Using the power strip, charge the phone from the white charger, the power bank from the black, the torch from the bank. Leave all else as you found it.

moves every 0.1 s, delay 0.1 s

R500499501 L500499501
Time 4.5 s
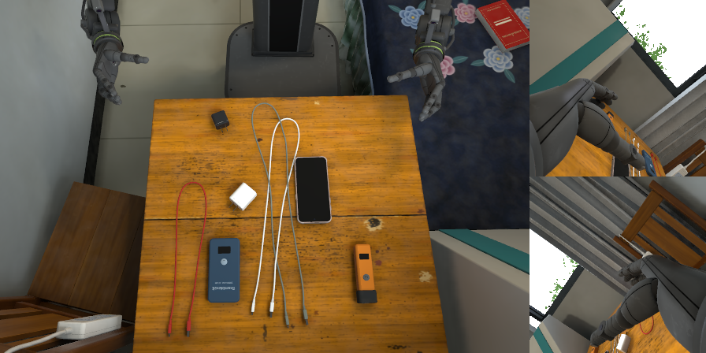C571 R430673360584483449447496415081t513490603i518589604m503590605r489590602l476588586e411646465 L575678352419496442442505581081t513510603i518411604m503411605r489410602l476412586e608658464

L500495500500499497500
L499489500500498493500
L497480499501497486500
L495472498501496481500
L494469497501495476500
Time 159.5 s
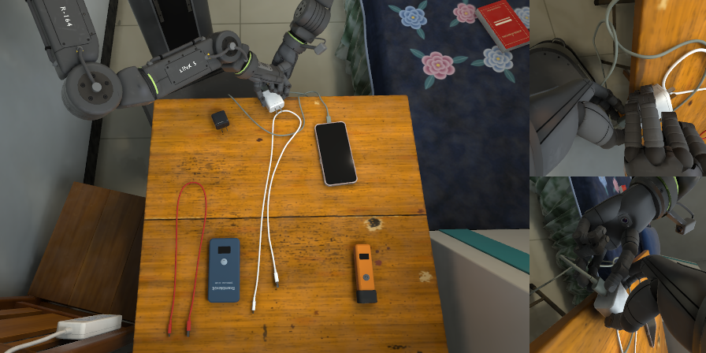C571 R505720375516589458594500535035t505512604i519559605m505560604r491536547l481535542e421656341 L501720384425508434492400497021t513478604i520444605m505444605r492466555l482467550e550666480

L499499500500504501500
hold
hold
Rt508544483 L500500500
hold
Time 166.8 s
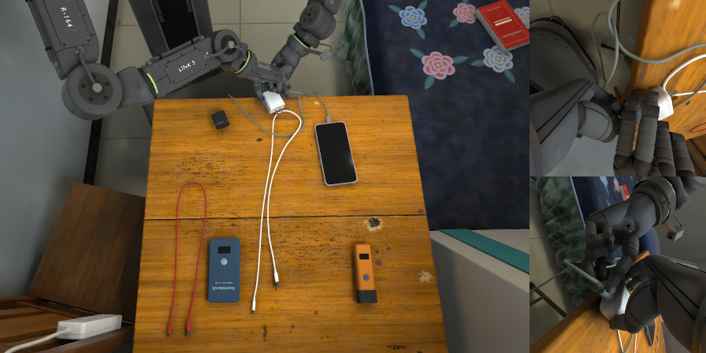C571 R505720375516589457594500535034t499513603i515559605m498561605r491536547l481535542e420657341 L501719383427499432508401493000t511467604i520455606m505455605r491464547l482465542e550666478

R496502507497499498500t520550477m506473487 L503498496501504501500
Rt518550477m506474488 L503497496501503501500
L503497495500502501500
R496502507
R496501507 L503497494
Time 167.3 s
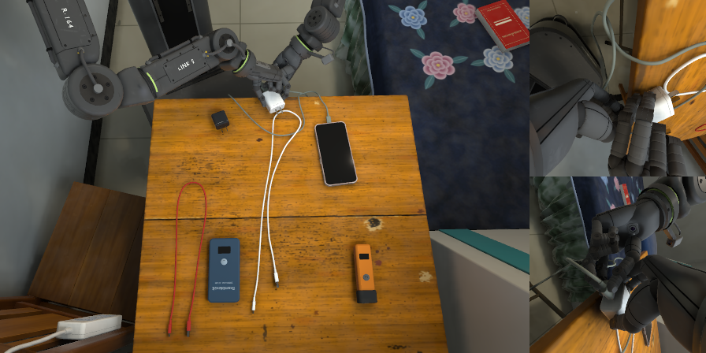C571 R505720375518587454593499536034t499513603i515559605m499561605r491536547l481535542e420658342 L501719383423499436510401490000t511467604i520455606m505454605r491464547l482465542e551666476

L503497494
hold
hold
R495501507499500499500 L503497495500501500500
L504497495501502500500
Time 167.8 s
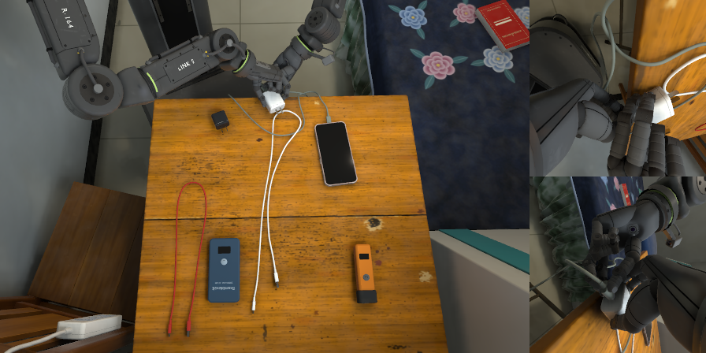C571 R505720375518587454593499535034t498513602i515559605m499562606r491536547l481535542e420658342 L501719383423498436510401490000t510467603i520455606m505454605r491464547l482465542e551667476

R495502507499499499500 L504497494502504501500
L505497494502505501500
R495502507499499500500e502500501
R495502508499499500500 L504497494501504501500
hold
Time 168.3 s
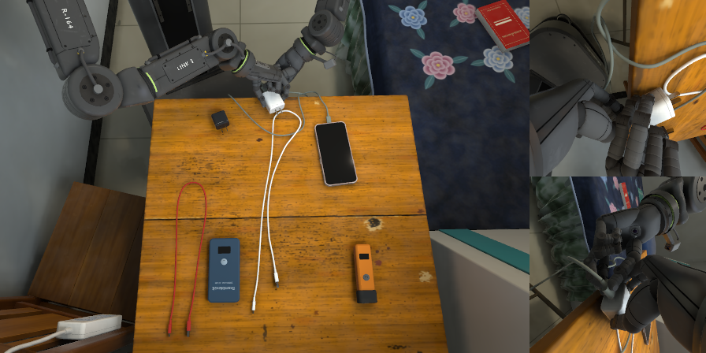C571 R505720375519586453594499535034t498514602i515559605m498562606r491536547l481535542e420659342 L502719383419499441511402487000t510466603i520455606m505453605r491464547l482465542e551667474

L504497494
R495501509
L504496493
hold
hold
L504496493500500499500
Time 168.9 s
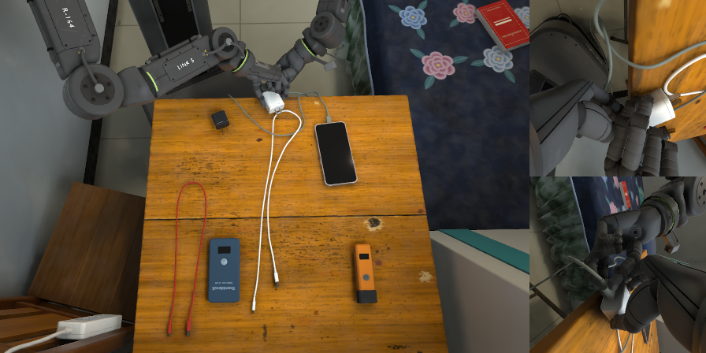C571 R505720375519586452594499534034t498513602i514559605m498562606r491536547l481535542e420659342 L502720383418499442512402486000t509466603i520455606m505453605r491464547l482465542e551667473

R494501510 L504496493501500500500
L505496492
L505496492501500500500
R494501511 L505496491501500500500
L505496491501500500500
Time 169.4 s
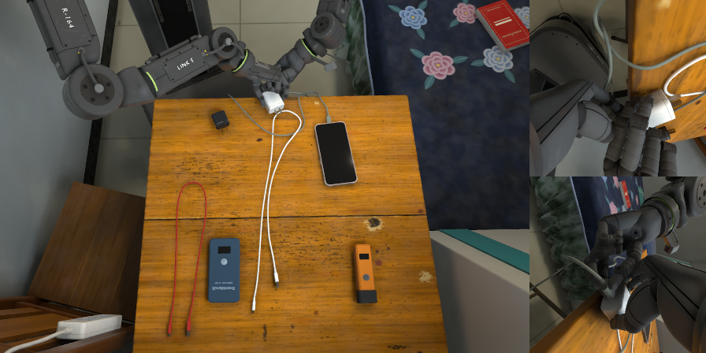C571 R504720375518586452594499534034t498514602i514560605m498562606r491536547l481535542e420659342 L502720382418499442512402484000t509466603i520455606m505452606r491464547l482465542e551667473

hold
L505496492t512459469m498526483
L505496492500500500500
hold
hold
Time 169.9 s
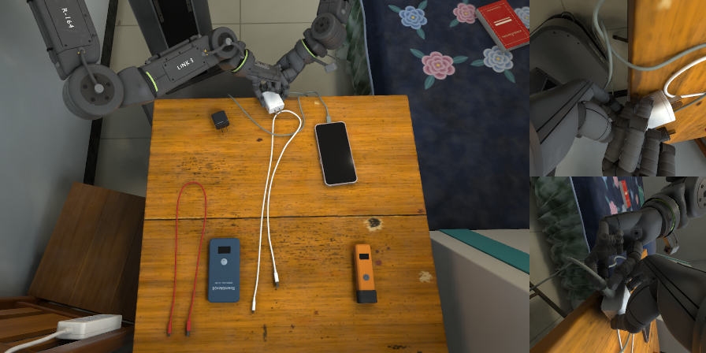C571 R504720375518586452594499534034t498514602i514560605m498562606r491536547l481535542e420659342 L502720382418500442513402483000t508465603i520455606m505452606r491464547l482465542e551668473

hold
R495501510 L504496493
R496501509 L504496494500500499500
R496501507 L503496496500500498500
R497501506 L502497497
R498501504 L501497498500500498500
R498501502 L500497499500500498500
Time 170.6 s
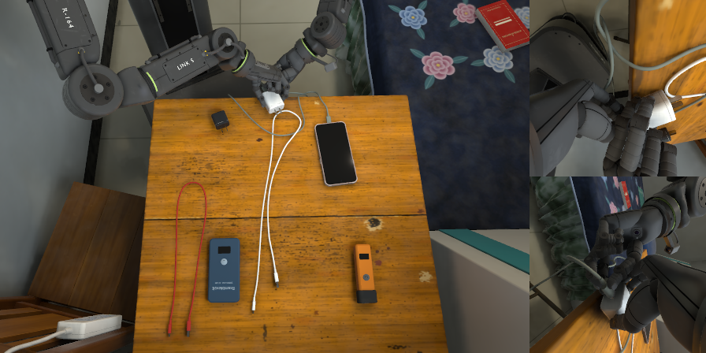C571 R505720375518586453594499534034t499514603i514560605m498562606r491536547l481535542e420659342 L502720383418501442512402482000t509465603i520454606m505452606r491464547l482465542e552667473

R499501502 L499497499500500498500
R498502501 L499498500
hold
hold
L499498499500500499500
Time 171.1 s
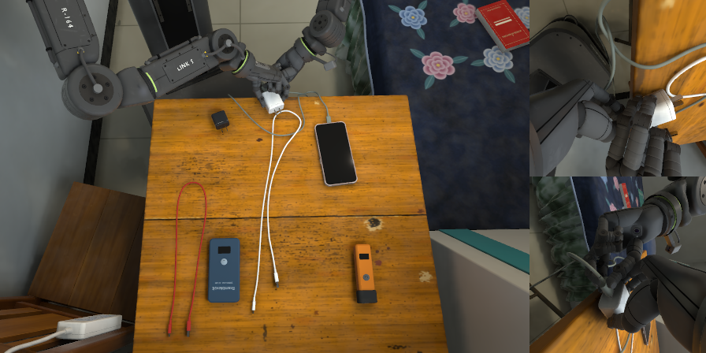C571 R505720375519586453593499536035t502513603i515560605m498561606r491536547l481535542e420658342 L502720383419502442510402482000t510466603i520454606m505452606r491464547l482465542e552667473

hold
hold
hold
L500496498501500500500
Rt513550476m506475488 L500496499502500500500
L500495499503501499500
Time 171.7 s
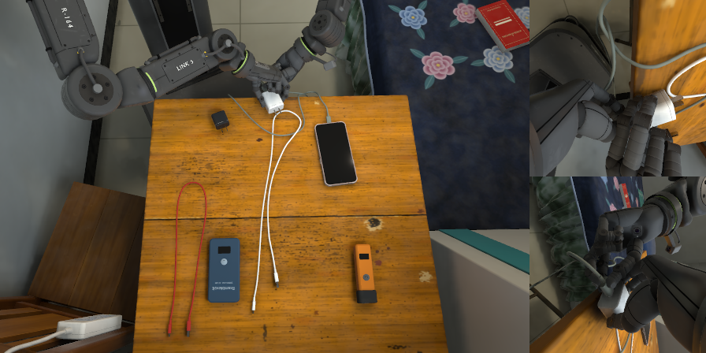C571 R505720375520586453593498536035t503513603i515560605m499561605r491536547l481535542e420658342 L502720383419503442510402481000t510466603i520454606m505452606r491464547l482465542e552666473

L499495499503501499500
R498502502 L500495498
R498502503 L500495497
L500495496
R497503505t512550476 L501495495
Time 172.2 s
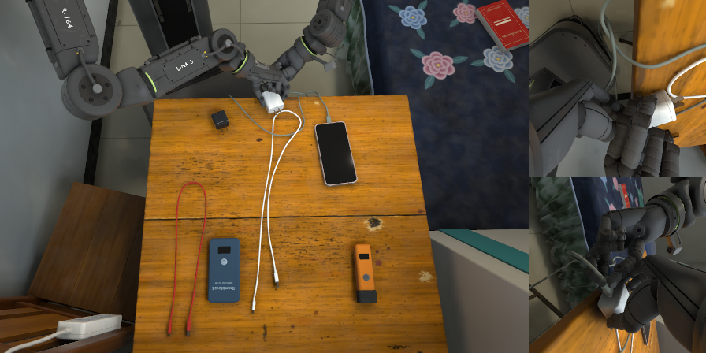C571 R505720375520586453593498536035t502513603i515560605m498561605r491536547l481535542e419658342 L502719383418505443509403478000t510465603i521454606m506452606r491464547l482465542e553666472

R496503506 L501495494
R496504507 L501495494
Rt517550477 L501495494
R496504507 L502495493
hold
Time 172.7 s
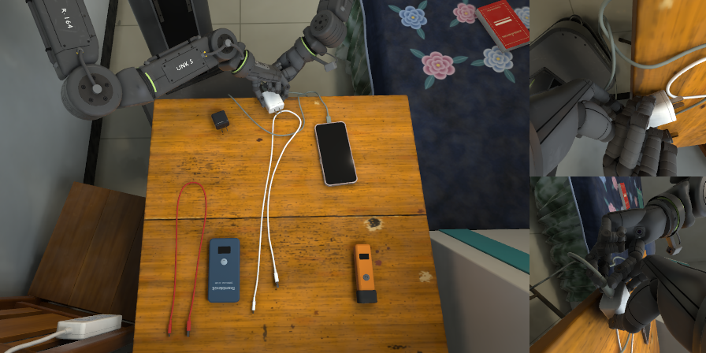C571 R505720375519586453594498535035t500513603i514560605m498561605r491536547l481535542e419659342 L502719383418505443510403477000t510464603i521454606m505451606r491464547l482465542e553666472

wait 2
R496503508
R495503509 L502495493
R495503510 L502495492
L503495491
R495503511 L503495490
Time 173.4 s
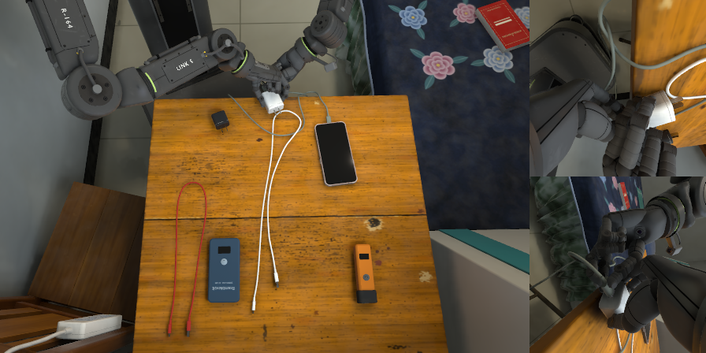C571 R505720375519586453594498535035t501513603i514560605m498561605r491536547l481535542e419659342 L502719383418505443510403477000t509464603i520454606m505451606r491464547l482465542e553666472

R495503512
R494503513 L503494490
L504494489
hold
hold
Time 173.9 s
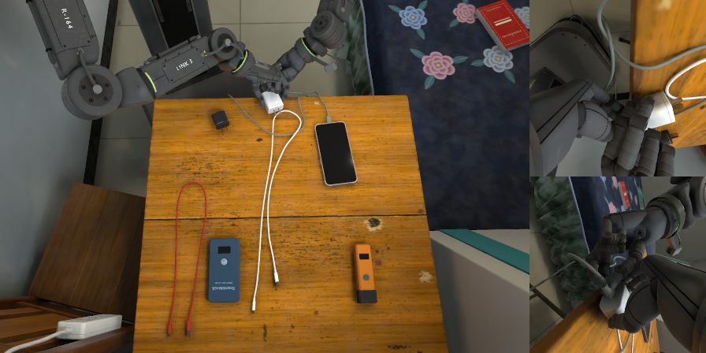C571 R504720375519586453594498534035t500513603i514560605m498561606r491536547l481535542e419659342 L502719383418505443510403477000t508464602i520454606m505451606r491464547l482465542e553666472

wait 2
R494503514498497500500
L504494489499501499500
R494503515 L504494488
R494503515 L504494487499502499500
L505494487
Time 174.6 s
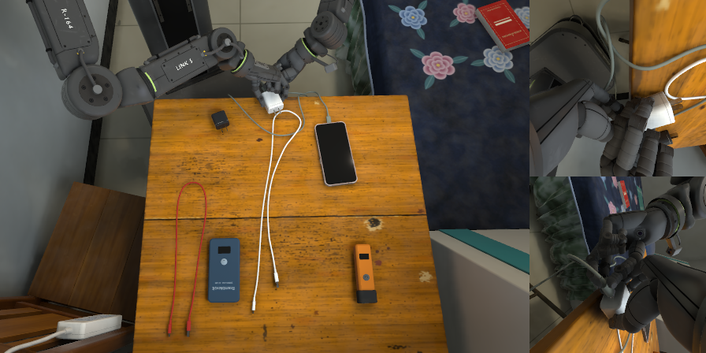C571 R504720375519586452594498534035t500513603i513560605m498561606r491536547l481535542e419659342 L502719382418505443510403477000t507463602i520454606m505450607r491464547l482465542e553667471

R494503516 L505493487
hold
L503493488
R494503515
hold
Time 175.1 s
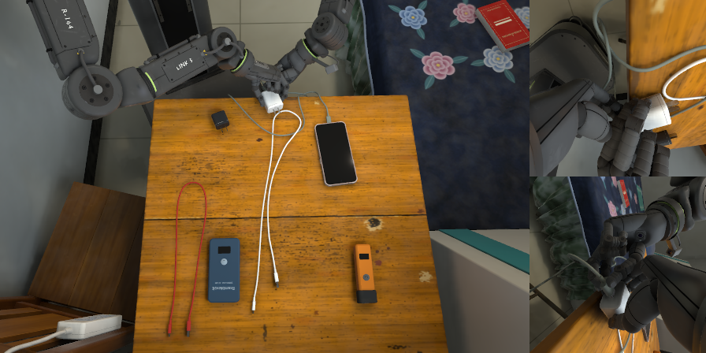C571 R504720375518586453594498533035t500513603i513560605m498561606r491536547l481535542e419660342 L502719382418505443509403477000t504462601i520453606m506449607r491464547l482465542e553667471

hold
R495503514 L503494490
R495503512 L502495491
R496502509 L502496493
R497502507 L501497495
R498502504 L500498496
R499501503 L500498498
R499501502 L499498499500502500500
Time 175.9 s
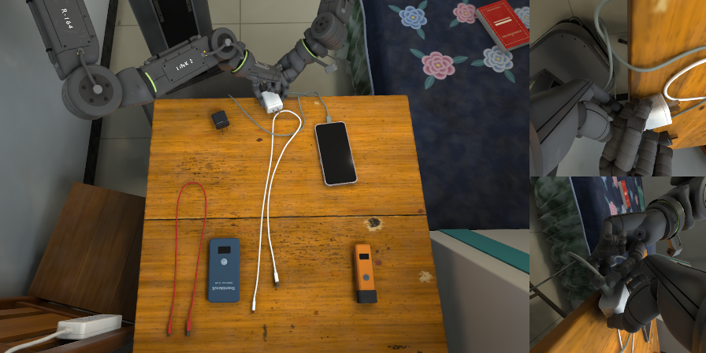C571 R504720375518586453594499534035t502513603i514560605m498561605r491536547l481535542e419659342 L502720382418506443509403478000t505463602i520454606m506449607r491464547l482465542e552667471

R499501501 L499499499
hold
hold
hold
Lt507477488i496515494m498516492
Lt500499500i500500501m500501500
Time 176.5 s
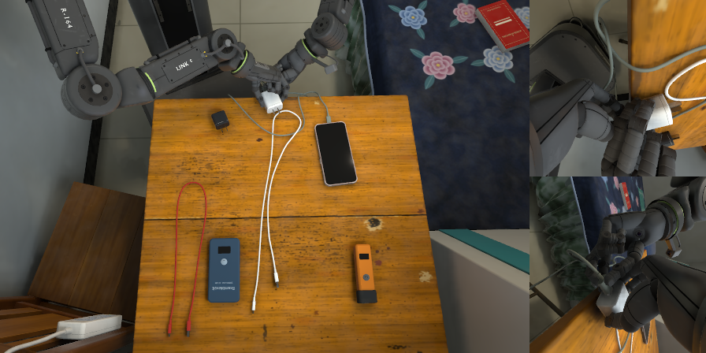C571 R504720375519586452594499535035t505512604i515560605m498560605r491536547l481535542e419659342 L502720382417506444509403477000t506463602i521454606m506450607r491464547l482465542e552667471

L499498499t500501500i500499500m500499500
Lt501501500i500499500m501499500
Rt511551475 Lt501501499i500498499m500499499
R499502502 Lt501503499i500498499m500498499
Lt504511501i500491499m500494499r500500502l500501503
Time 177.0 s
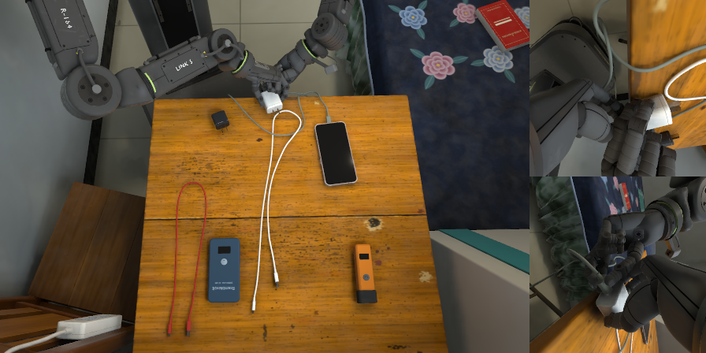C571 R504720375520586453593498536035t506512604i515560605m498560605r491536547l481535542e419659342 L502720382417505444509403478003t505465602i521451607m506447607r491464547l482465542e552667471

Lt507515502i499492499m499493498r500501503
Lt509517503i499495500m499497499r500502506l501502505
Lt510518503m500501499r500501503l500500503
Rt509550476 Lt509517503m500503500r500500502l500500503
Lt508517502r500500502
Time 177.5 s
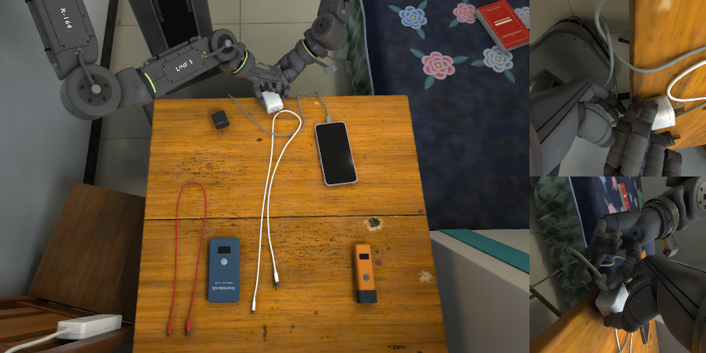C571 R505720375520586453594498535035t507512604i515560605m498560605r491536547l481535542e419658342 L502720383417505444509403478017t511471603i520443606m505441605r491466552l482467547e552667471

Lt507516502
Lt507515501r500500502l501500501
Lt506515501r500500502
hold
Rt512550476 Ll500501501
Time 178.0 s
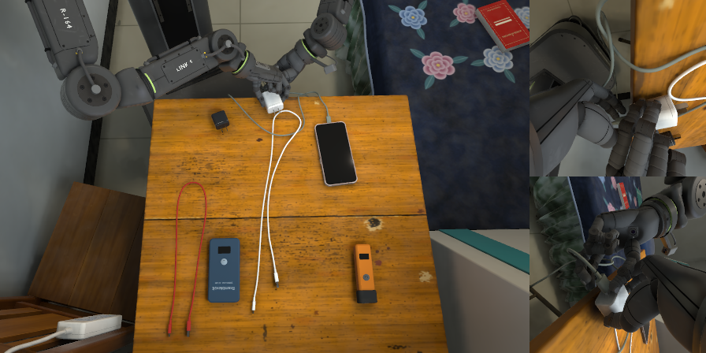C571 R505720374520586454594497535035t506512604i514560605m498560605r491536547l481535542e419658342 L502720383417505444509403478021t514477604i520444606m505444605r491466555l482466549e552667471

L501497502t505514501
L501498507
L506498514t504513500
L511497519t502511500
L515497521
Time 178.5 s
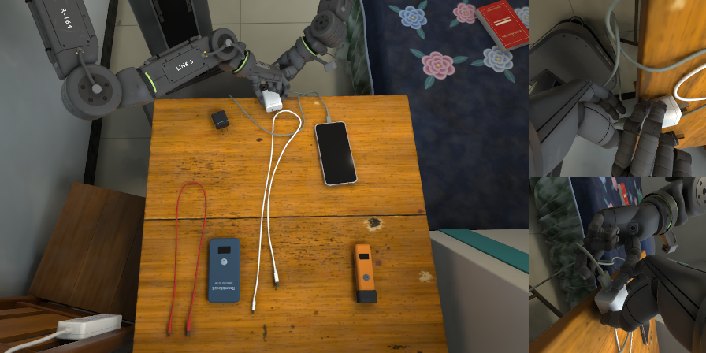C571 R505720375520586453594498535035t511512604i514561605m498559605r491536547l481535542e419659342 L502721385417505444509403478025t516482605i520444606m505444605r491466555l482467550e552666473

L516497521t500505500
L514497518t499502500
L510498515t497494500
L506498509t497490500
hold
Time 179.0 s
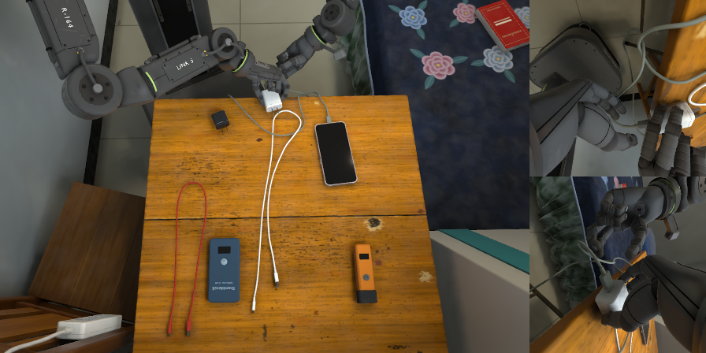C571 R505720375520585452593499536035t510512604i515561605m498559605r491536547l481535542e420659342 L508720393417506445509403477029t514485605i520444606m505444605r491466555l482467550e555659478

Lt499494499
hold
hold
Lt500501500i500499500m500501500
Lt499508502i499491502m499507495
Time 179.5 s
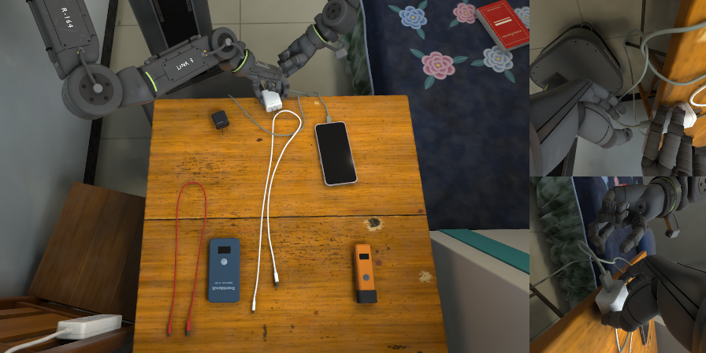C571 R505720375520585452593499536035t510512604i515561605m498559605r491536547l481535542e420659342 L509719393417505445509403477021t513477604i520444606m505444605r491466555l482467550e556658479

Lt500519502i497479501m499516481
Lt500527499i496472498m500517468
Lt500525497i495478496m500511468
Li495488497m501504480
hold
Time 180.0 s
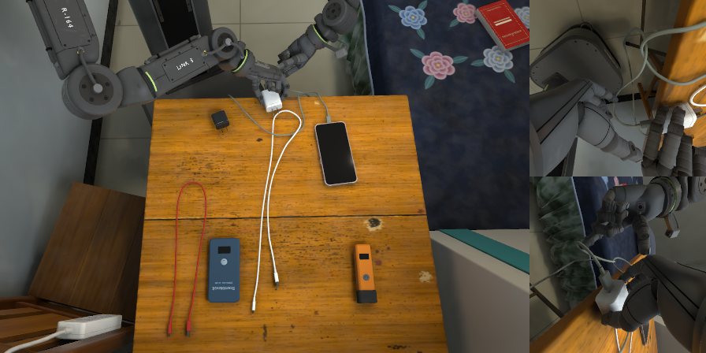C571 R505720375520585452593499536035t510512604i515561605m498559605r491536547l481535542e420659342 L509719393417505445509403477052t513503605i516416605m504463574r491466555l482467550e556658479

Lm500500495
Li499499500
L499499501500499501500t500496501i500503501
L499499501501497503500t500490501i500508501
L499498502503494506500t500487501i500512501
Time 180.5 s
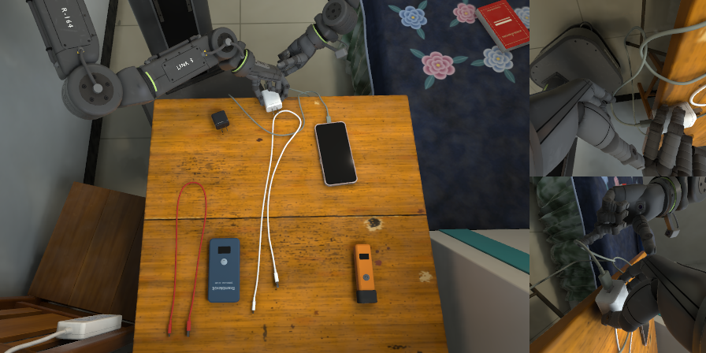C571 R505720375520585452593499536035t510512604i515561605m498559605r491536547l481535542e420659342 L509719393417505444509403477057t512508604i512414605m505464563r491466555l482467550e556658479

L498497502504490510500t500487500i500510500
L498496502505488513500t500488500
L497496503506486516500t500488500i500506499
Rt507550475m506476488 L497496503506485517500t500487500i500510500
L497495503507484517500t500489500i500511500
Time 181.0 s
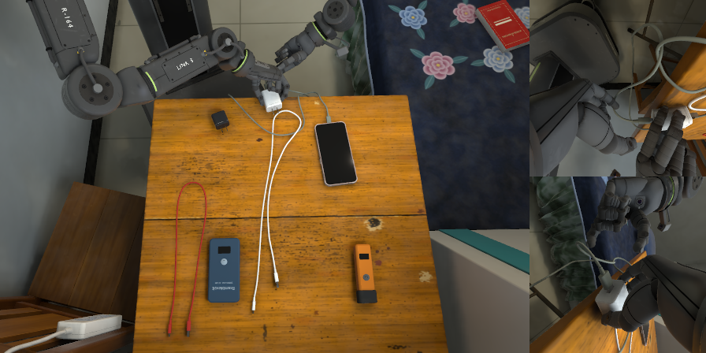C571 R505720375520585452593499536035t510512604i515561605m498559605r491536547l481535542e420659342 L509718394426497433528408474029t512488605i512429605m505464563r491466555l482467550e554658481

L497495503507484518500t500491500i500512500
L497495503507484518500t500499499i500505499
L497495503507484518500t502482495i503520494m500500498r500500499l501500499
L497494503507484517500t500498500i500504500m500499500r500500501l501500500
L497494502507483517500t501489497i501512497m500500499r500500499l500500499
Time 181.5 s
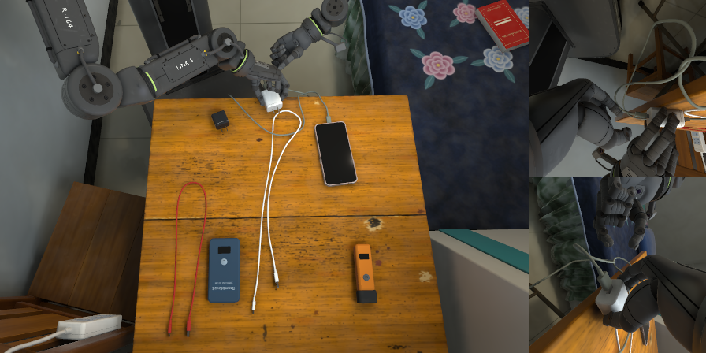C571 R505720375520585452593499536035t508513604i516561605m502560605r491536547l481535542e419659342 L508716394445488418555421475003t513472603i514450603m505464562r491466555l482467550e551659486

L497494502507483517500t499507502i498493502m500500501r500500501l500500501
Rt510550476 L497494502507484518500t499505501i499495501
L496494502506484518500i499493502
L495495501506484518500
L494496500507484518500t500501501e475510518
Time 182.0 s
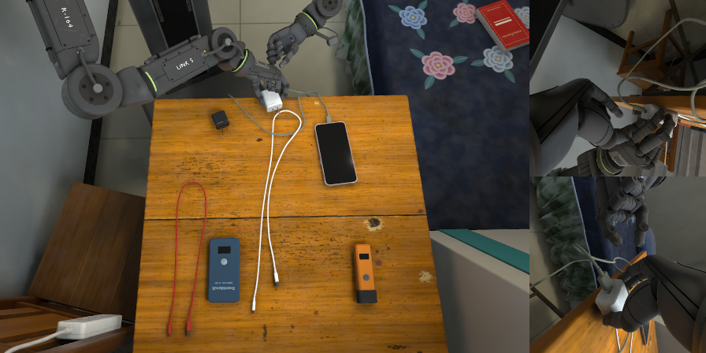C571 R505720375520585452593499536035t508513604i516561605m502560605r491536547l481535542e419659342 L508713395468486406578439483010t512476604i513445605m505463562r491466556l482467551e546660492

Rt511550475 L493497499507484517500l500500499e470514518
L492498497507484517500e466516518
L491499495507483517500e465517515
L490499493507483518500e465517512
L489500492506484518500e467516509
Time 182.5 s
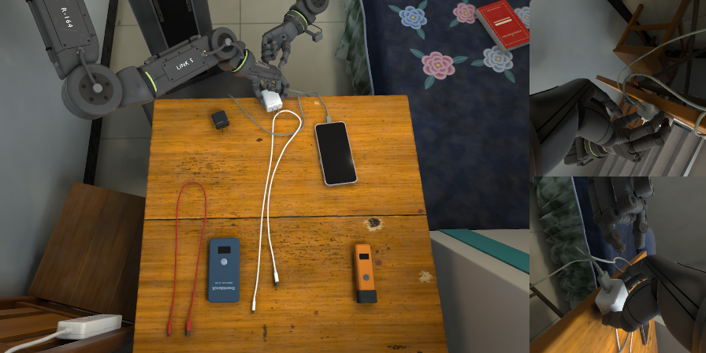C571 R505720375520585452593499536035t509513604i516561605m502560605r491536547l481535542e420659342 L506713393493491401592461497011t512477605i513445605m505463563r491466556l482467550e535665498

L488501492506484518500e466515508
L488501491507484517500e466514506
Rt512550475 L488501491507484517500e468513505
L488501491507484517500e471511503
L489501492506485516500
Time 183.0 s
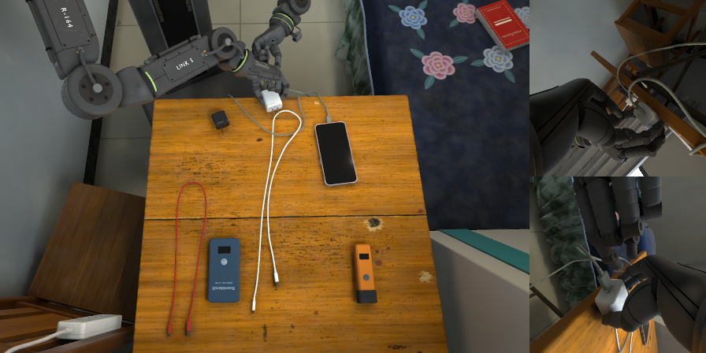C571 R505720375520585452593499536035t510512604i516561605m502560605r491536547l481535542e420659342 L503714390517502401597484516011t512477605i513445605m505463563r491466556l482467550e522671502

L490500493505487514500
L492500495504490512500
L494500496503493508500
L497500498502495505500
L498500499
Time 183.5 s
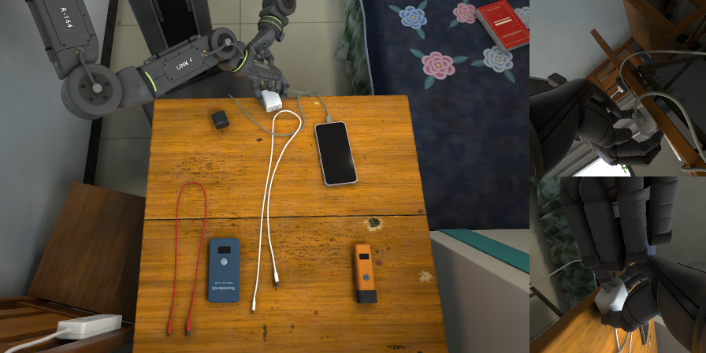C571 R505720375520585452593499536035t510512604i516561605m502560605r491536547l481535542e420658342 L500714388530512405595499530010t512477605i513445605m505463563r491466556l482467550e513674502

hold
hold
hold
L500502500t500497500i500503500
L500504501t501487496i501511497m500500499r500500499
